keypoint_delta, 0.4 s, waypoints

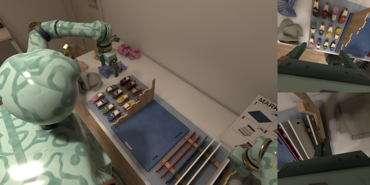R 370 662 154, 0 100 0, 66 0 -75, 6. L -165 520 614, 0 100 1, 66 0 -75, 110. Base. Camera 799, -2 76 65, 100 2 0

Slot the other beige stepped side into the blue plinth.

R499466501504500495497500504 L500500500 B500500500
